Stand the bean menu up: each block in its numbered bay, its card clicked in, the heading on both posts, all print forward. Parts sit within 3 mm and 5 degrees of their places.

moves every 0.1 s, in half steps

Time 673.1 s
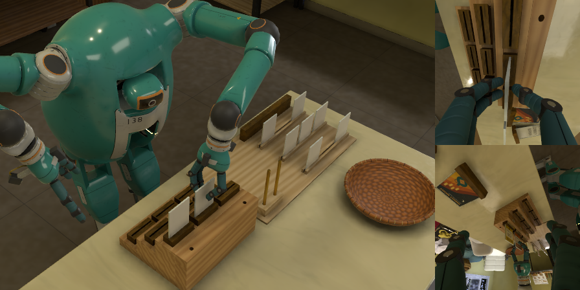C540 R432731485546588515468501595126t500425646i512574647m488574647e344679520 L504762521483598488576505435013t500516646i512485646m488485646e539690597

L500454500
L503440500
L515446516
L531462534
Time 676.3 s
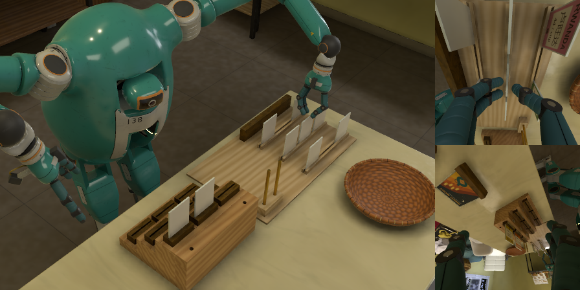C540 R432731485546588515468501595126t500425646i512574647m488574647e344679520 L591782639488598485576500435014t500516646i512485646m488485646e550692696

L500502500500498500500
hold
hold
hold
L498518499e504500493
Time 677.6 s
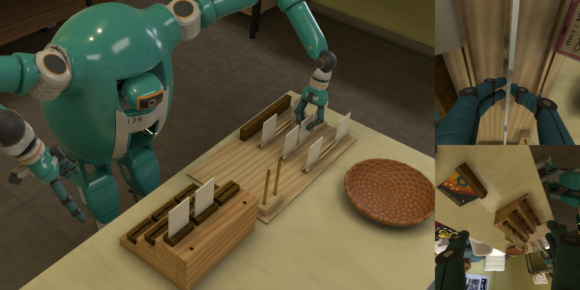C540 R432731485546588515468501595126t500425646i512574647m488574647e344679520 L590796639488598484577499436002t500510646i512491647m488490647e554695692

L500500500t500499499i500501499m500501499
L500500500t500490495i500507497m500507497
L500496500t500481489i500514493m500514493
L500488500t500475485i500519490m500519490
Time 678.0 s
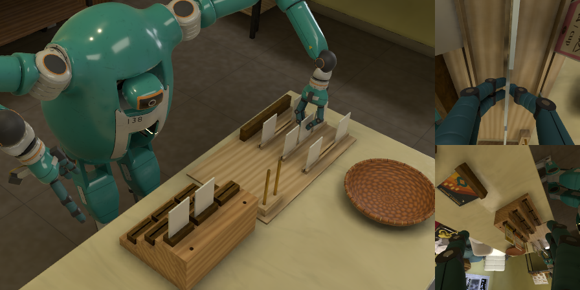C540 R432731485546588515468501595126t500425646i512574647m488574647e344679520 L590796639488598484577499436000t500508645i512492646m488492646e554695692

L500474500t500477486
L501464496
L507458482m500518491
L510458464502500501500
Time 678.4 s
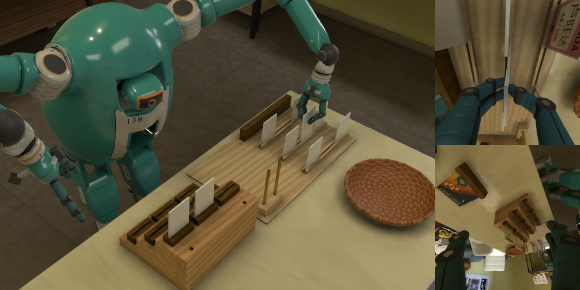C540 R432731485546588515468501595126t500425646i512574647m488574647e344679520 L591788637488598484577499436000t500507645i512492646m488492646e553693693

L495458438
L473460421502500501500
L454462416502500501500
L444464418
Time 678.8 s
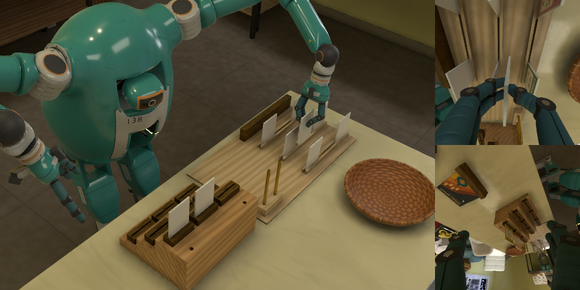C540 R432731485546588515468501595126t500425646i512574647m488574647e344679520 L584779621487598485577500436000t500507645i512492646m488492646e555692688

L440468420500500503500e513490466
L437470420e514486459
L436470421502502501500
L436470421502502501500
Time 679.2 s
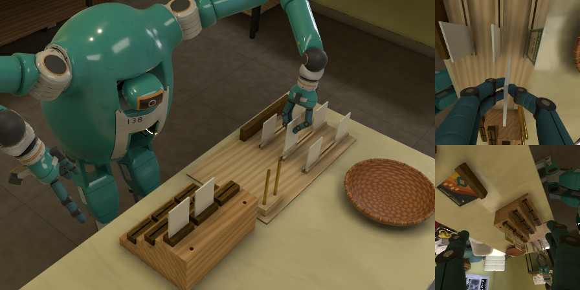C540 R432731485546588515468501595126t500425646i512574647m488574647e344679520 L571773604486598486577502436000t500507644i512492646m488492646e558690680

L436470421
L436472421500500503500
L436472421
L436472421
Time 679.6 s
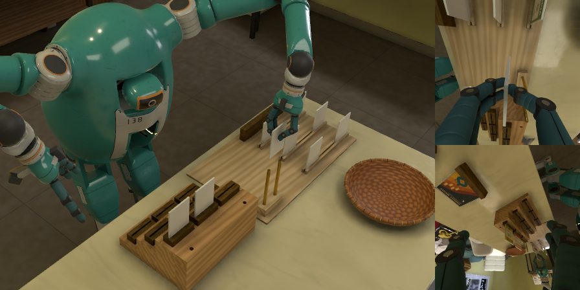C540 R432731485546588515468501595126t500425646i512574647m488574647e344679520 L557767587485598486576503436000t500507644i512492646m488492646e561688668

L437472420e504482425
L437472420
L438472418500500503500
L437476420
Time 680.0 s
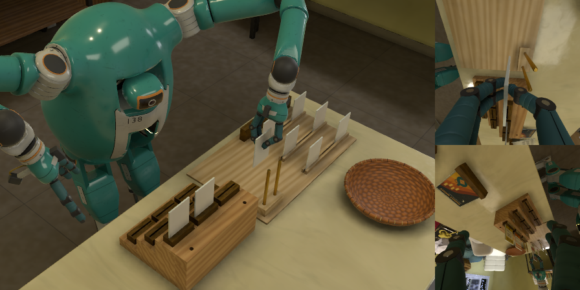C540 R432731485546588515468501595126t500425646i512574647m488574647e344679520 L543761569484598487576504436000t500507644i512492646m488492646e561685651

L438476418
L437476417500502500500
L435480418
L437482420e470490412
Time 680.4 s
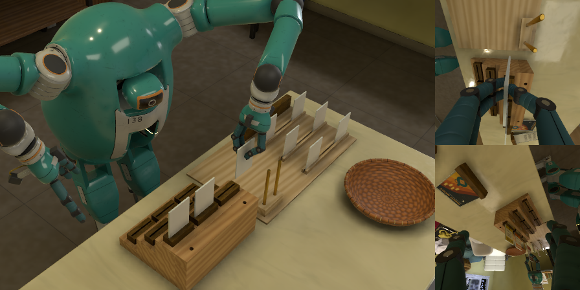C540 R432731485546588515468501595126t500425646i512574647m488574647e344679520 L530756552484598488576504435000t500507644i512492646m488492646e558684632

L442490427500500503500e468492417
L448498435e470502427
L464510456
L480514475
